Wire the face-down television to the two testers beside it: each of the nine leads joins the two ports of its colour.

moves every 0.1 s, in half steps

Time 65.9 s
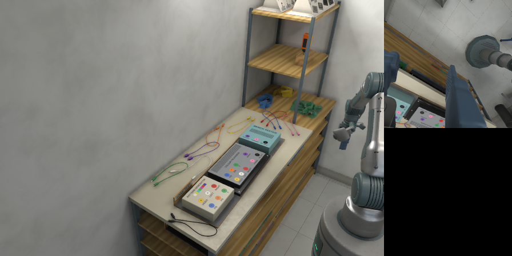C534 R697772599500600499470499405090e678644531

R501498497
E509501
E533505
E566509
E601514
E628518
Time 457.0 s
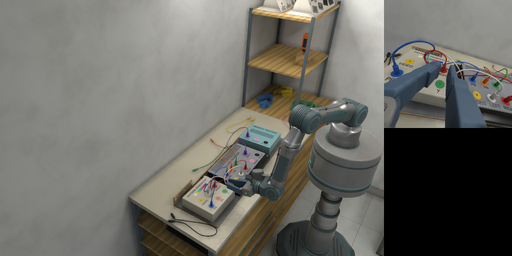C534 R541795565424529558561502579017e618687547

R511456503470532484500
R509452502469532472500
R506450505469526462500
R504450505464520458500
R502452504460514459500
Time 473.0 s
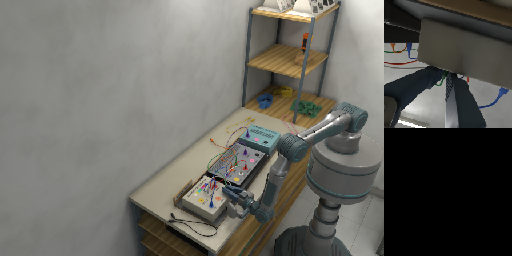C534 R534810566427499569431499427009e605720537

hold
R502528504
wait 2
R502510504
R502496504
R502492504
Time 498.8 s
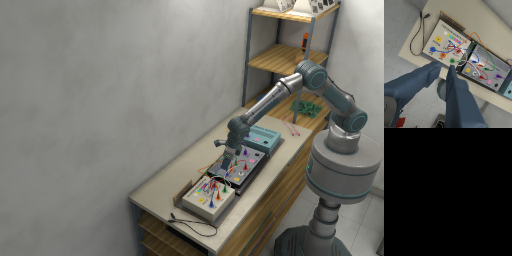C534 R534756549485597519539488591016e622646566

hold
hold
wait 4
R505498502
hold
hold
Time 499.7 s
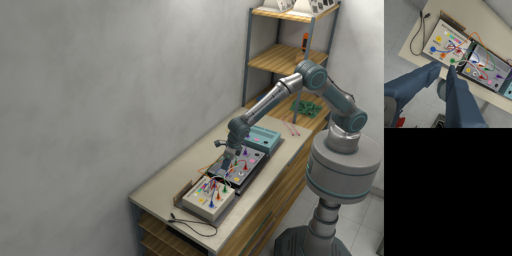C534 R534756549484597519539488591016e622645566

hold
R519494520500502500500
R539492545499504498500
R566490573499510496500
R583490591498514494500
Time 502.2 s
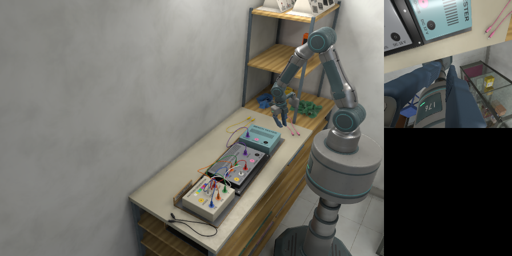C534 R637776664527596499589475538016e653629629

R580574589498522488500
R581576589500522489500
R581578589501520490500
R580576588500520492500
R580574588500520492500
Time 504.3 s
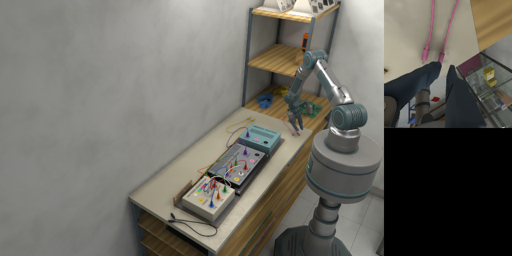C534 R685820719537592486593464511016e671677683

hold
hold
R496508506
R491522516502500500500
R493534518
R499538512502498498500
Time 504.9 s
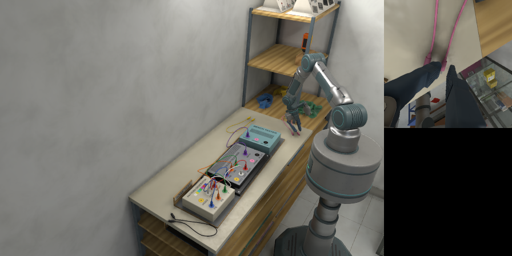C534 R683825722537592487593464511016e670681685

R506536504
R508528498
R508518496
R506514496
hold
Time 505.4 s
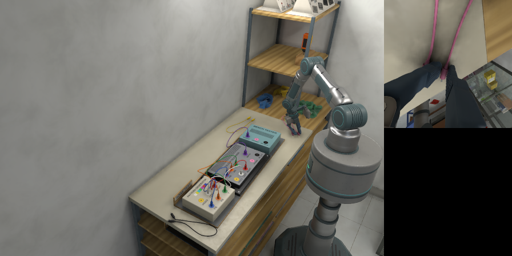C534 R685831722538592488592464512016e670687687

R504506498
R504506498500500500491
hold
hold
hold
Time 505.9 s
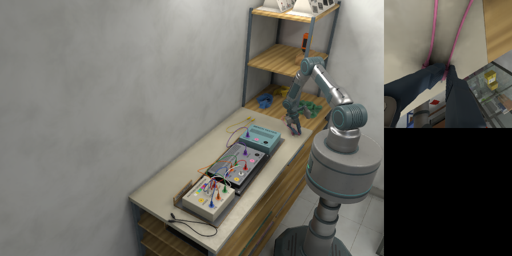C534 R685832722537592488593464512008e671687687

hold
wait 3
R500494496
R496478494
R488450491504500494500
R477416487509500485500
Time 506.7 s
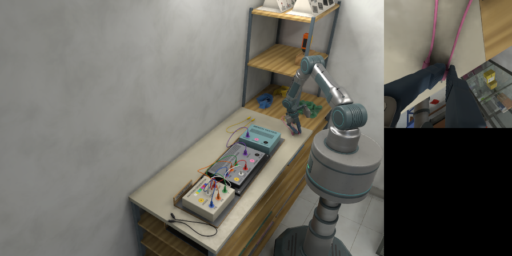C534 R684828721539591488592463511008e669684686

R471404482513502477500
R473410485517502473500
R482436489515502477500
R492468494
hold
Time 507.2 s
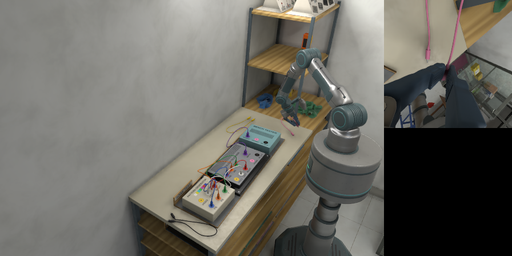C534 R678810719554584498584446505008e659672677

R504498498
hold
R500496498500500498500
E508500
E528500
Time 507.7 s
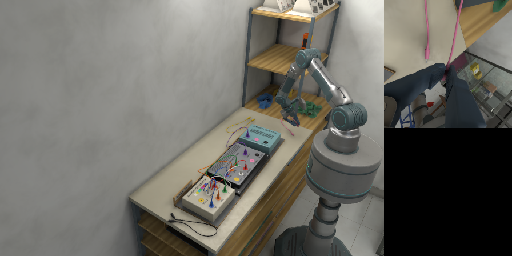C534 R678810719555583498583445505008e659672678

E550500
E560500
E548500
hold
hold
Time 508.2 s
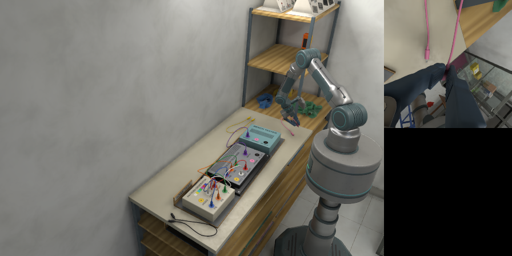C534 R678810719555583498583445505008e659672678

hold
hold
hold
hold
R491478492506498503500
R480456488513494508500
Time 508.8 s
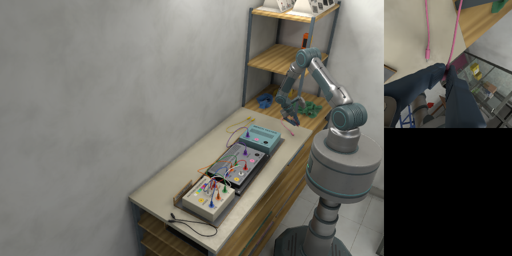C534 R677808719554584500584446505008e659671677

R462430485526488513500
R453418481536484517500
R447416479539482520500
R447424479537484519500
R449436481533484517500
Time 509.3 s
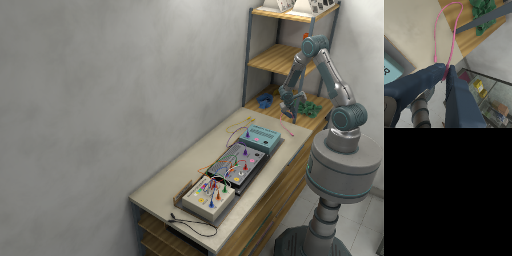C534 R665789714539586533591458502008e658648660

R449446481531486517500
R448452478529486515500
R445456476530488516500
R440464473533486516500
R432470471534486517500
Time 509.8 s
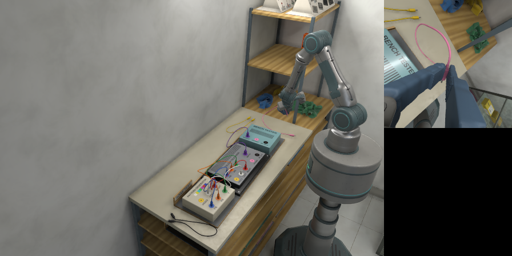C534 R650778709522577560595470504008e655638646

R421482467536484518500
R413494464539482521500
R409510460542480523500
R408522460544480523500
R412534461544480523500
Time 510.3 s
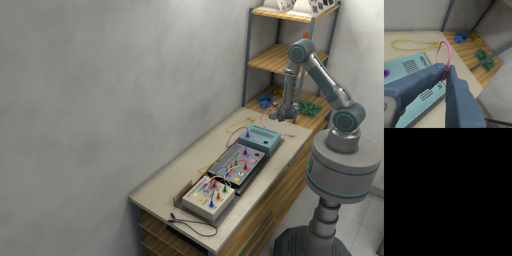C534 R628780700498553585598485512008e635648643

R419544464543480522500
R425550464541480521500
R431554466539482521500
R433562464533486517500
R435568464526488513500
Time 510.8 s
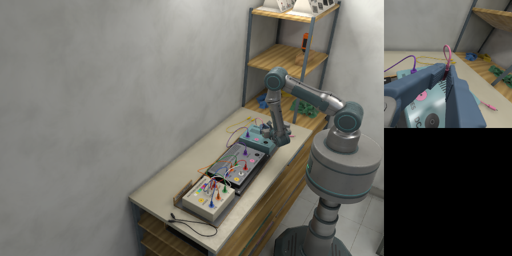C534 R609794691478522595597496523008e607684640

R444562468516492508500
R460550477
R477528487
R494508494500500500500
hold
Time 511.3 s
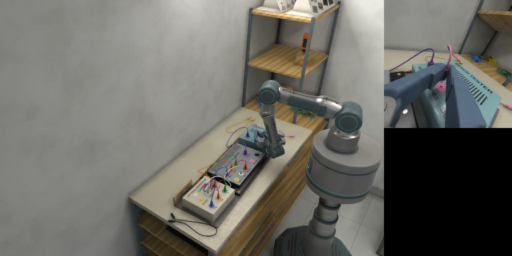C534 R601803687475516596597497525008e599700633

hold
hold
hold
R504506498
R506512498
R504516498
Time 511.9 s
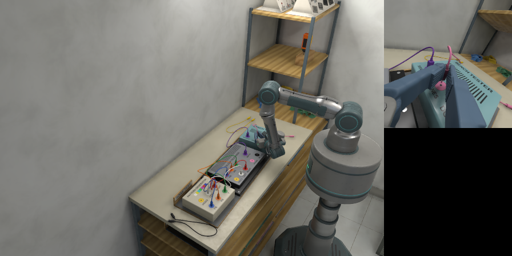C534 R602805687475516596597497526008e599702634

R502512498
R502510498
R502506498
hold
R502504498
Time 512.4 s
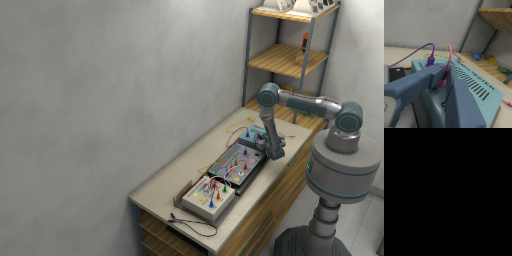C534 R602807687475516596597497525008e599705634

hold
hold
R502506498
R502512498
R502518498
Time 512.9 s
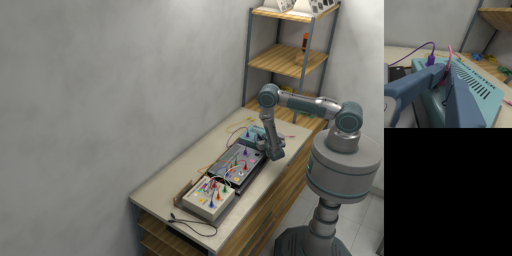C534 R602808687475515596597497525008e599706634

R500518498
R500522498
R500526498
R500522500
hold
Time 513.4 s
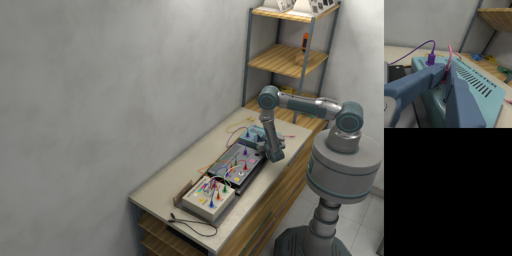C534 R602810687475514596597497525008e599709634

hold
R500506500
R500496500
R500494500
R502494498498498500500
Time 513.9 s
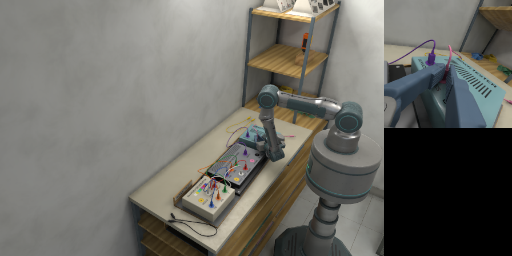C534 R602810687475516596597497525008e599707634

hold
hold
hold
R500500498
R500506498
hold
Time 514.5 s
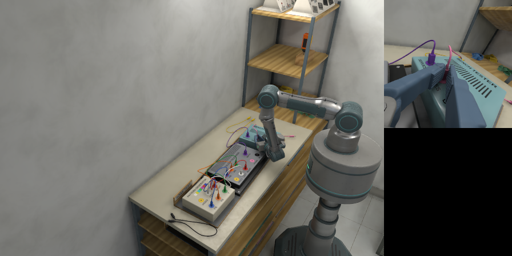C534 R602810687475515596597497526008e599707634

R500506498500500500509
R500504498
R502498496
R506492488
R512486474498500500500
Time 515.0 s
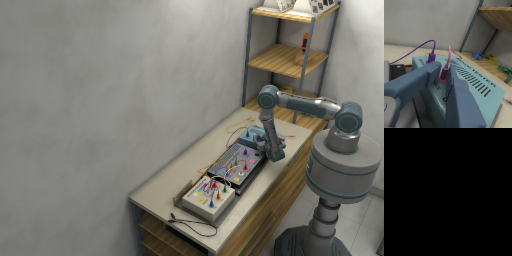C534 R602809685475516596597497526017e598707633

R516472458498504500500
R518458452498510502500
R515448464498528508500
R515448482496544512500
R511454494490556513500
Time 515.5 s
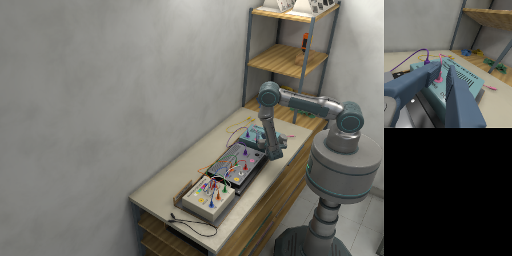C534 R606798677495517598600503505017e595696619

R514460497482562512500
R511464498476562513500
R510466497470558515500
R508470498466554520500
R507472499464550524500
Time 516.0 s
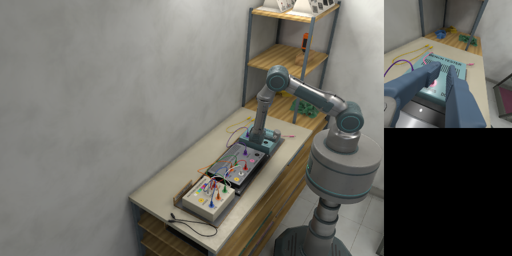C534 R608790677539542582588510454017e602672617

R506474499463546529500
R502474497462544532500
R501472496462540535500
R501472496463538538500
R500472496465536542500
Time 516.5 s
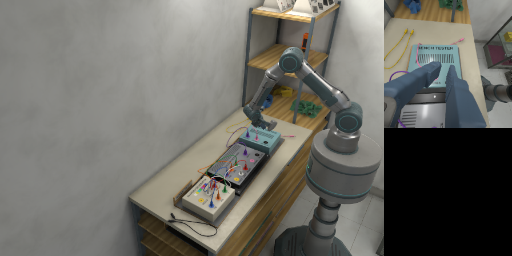C534 R608784676544577546561512422017e619652625

R498472496467536546500
R496470495469534547500
R495466496471532548500
R494460498476524549500
R494452500482512545500
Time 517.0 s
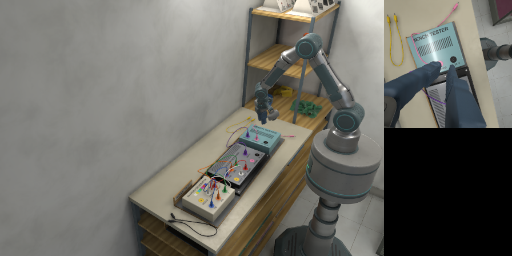C534 R607776675515598516534510407017e639637631

R496444501491484529500
R497438503500458515500
R497436503505442504500
R498434504507436499500
R500434504509436496500
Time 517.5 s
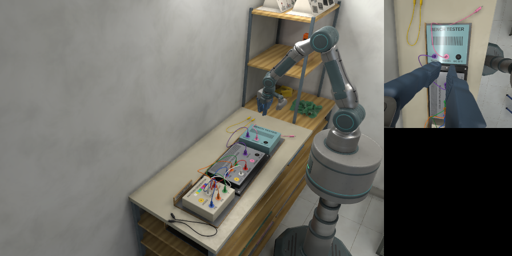C534 R605760677499598518568514428017e653627624

R499436504511438496500
R500446503510446495500
R498456501507458496500
R500474500504476499500
hold
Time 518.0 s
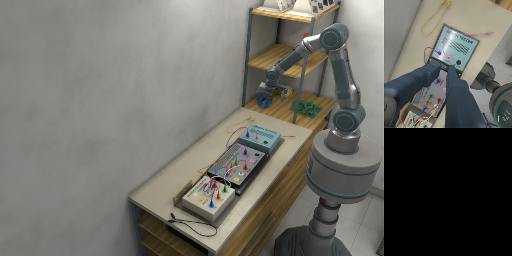C534 R605750678493597523589516458017e661622617

hold
hold
E492500
E472500
E450500
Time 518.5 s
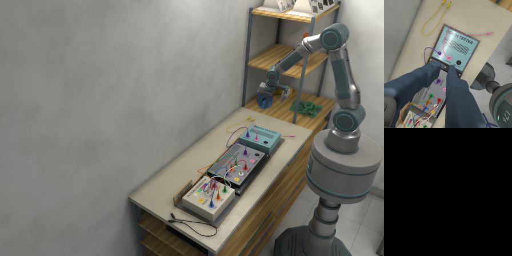C534 R605750678493597523589516458017e662622617

E441500
E452500
hold
hold
hold
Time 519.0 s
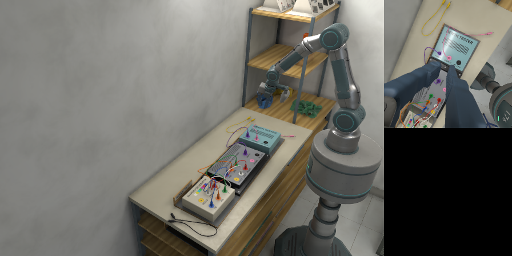C534 R605750678493597523589516458017e662622617

hold
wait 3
B494496500
B483488500
R506496499500500500500 B469479500
B460472500
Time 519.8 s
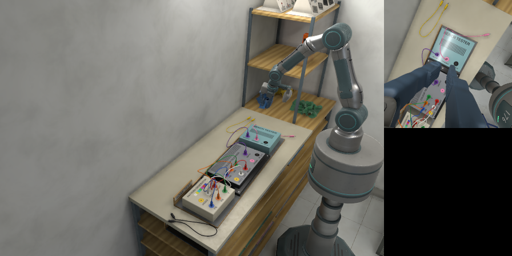C534 R611750680494597523589516458017e669621619

B455469500
B457470500
B465476500
B478485500
hold
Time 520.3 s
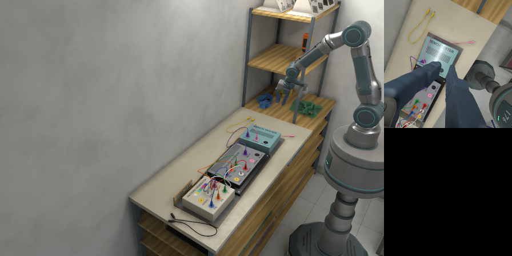C534 R635750687493597523589516458017e690622626

hold
hold
hold
hold
hold
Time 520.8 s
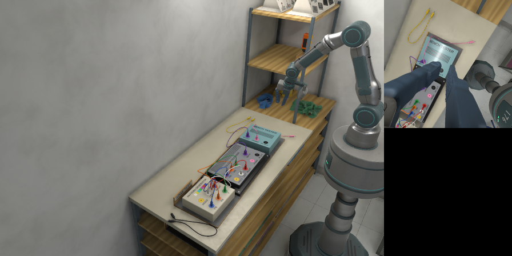C534 R634750687494597523589516458017e691622626

hold
hold
R516502505501492497500
R533510517502482495500
R546524526503466487500
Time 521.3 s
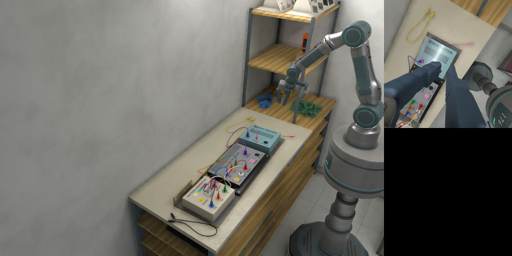C534 R637751688494597523592515463017e692622627

R552536529504454483500
R551546529504446482500
R548554525503444481500
R543560522505442479500
R539562521505440478500
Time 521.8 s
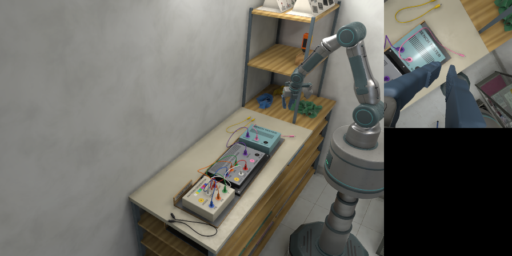C534 R649764696498597524600500509017e689626636

R536562519506440478500
R533564519504442480500
R532562517504446480500
R528560515504448482500
R526554511505452484500
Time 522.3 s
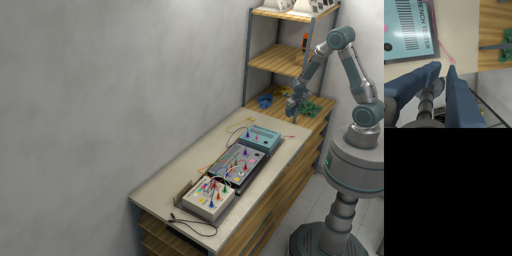C534 R657781701503596527581482556017e683634648

R524548511505456486500
R520542510505460486500
R520540512503464486500
R516540510503464487500
R519538509503464488500
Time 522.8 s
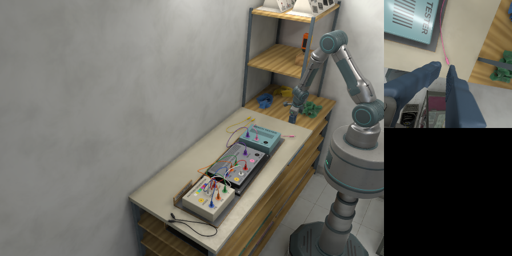C534 R662793704504595530554473580017e680642658

R520540509504464488500
R521542509505462488500
R521548512503458488500
R524552512503456486500
R527564515504460484500
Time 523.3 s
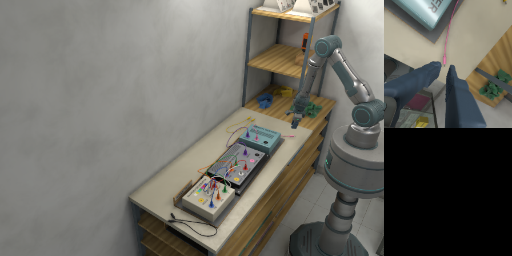C534 R667805708503594534520466592017e678652667

R530572516503464487500
R528570516503476492500
R525554512502488498500
R514530504
R506508500
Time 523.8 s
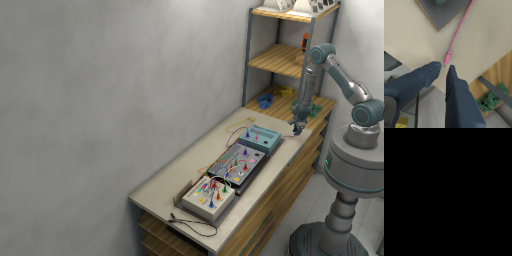C534 R673821712503593536500464593017e678666678

hold
hold
hold
R488506504
R476518508
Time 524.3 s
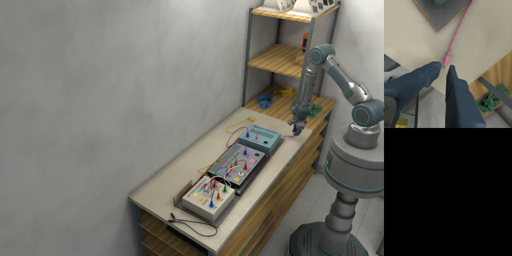C534 R672822712503593536501464593017e677667678

R472530512
R476536514
R486534512500498500500
R496528506
R502520504
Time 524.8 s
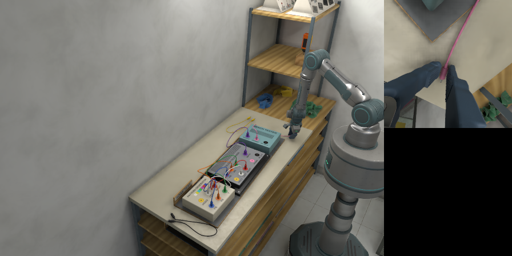C534 R668831715503593535500465594017e673675681

R502514504
R502506502
hold
R502504500502500500490
hold
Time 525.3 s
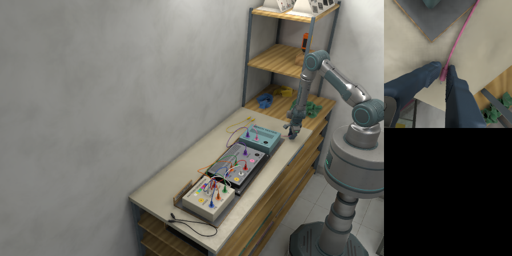C534 R668832716502594535500465594016e674677681

hold
hold
hold
hold
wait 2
R500494496
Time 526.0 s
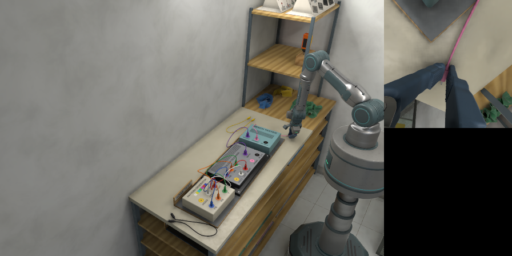C534 R668832716503593536500464593008e673677681

R498482494
R490456488504502502500
R480426478508504504500
R474412472514508506500
R473416471518512508500
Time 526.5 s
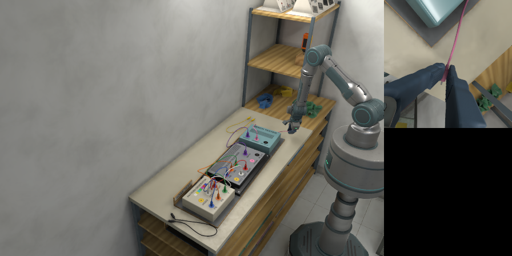C534 R663818712502591542505458591009e671666674

R481440477514512507500
R491470489508508503500
hold
hold
hold
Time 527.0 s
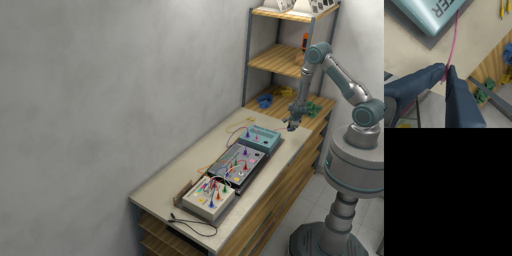C534 R662812710502588547510453588009e669661669

hold
R491478489502500504500
R480456478503502510500
R466432465508506521500
R457418454511510531500
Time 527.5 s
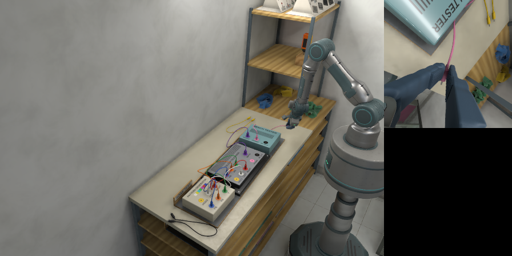C534 R656803706494586550517451585009e670655663

R443408444515512541500
R433404436516512546500
R424408429518514550500
R419416421519514551500
R414432415518514551500
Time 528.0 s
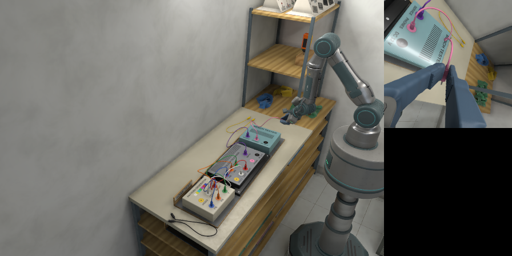C534 R638780688469569565548452574009e667641644

R412450413519514549500
R412472412517514547500
R412490413518512547500
R413508412517512547500
R413524411519514549500
